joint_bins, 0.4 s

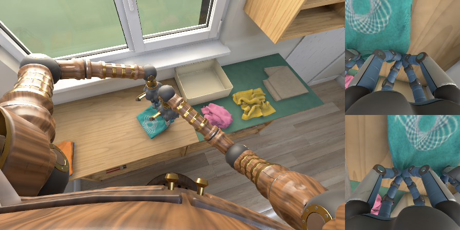R joints 10 24 -66 95 18 -103 56, 534 99 900, 8 -2 -100, 100 3 8, 13, tips 0 -17 176, 13 0 172, 1 16 176, -8 -1 176. L joints 45 73 -118 97 69 -61 -29, 633 196 900, 3 -7 -100, -2 100 -7, 1, tips 0 11 178, 18 1 174, 2 -9 178, -6 0 179. Torso joints 540. Base. Camera 101 13 1765, 46 7 -88, 15 -99 0

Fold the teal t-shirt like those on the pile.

127 128 127 138 123 120 131 0 128 128 128 128 128 128 128 128 128 128 128 128 136 132 131 137 132 129 126 0 128 128 128 128 128 128 128 128 128 128 128 128 128 128 128 128
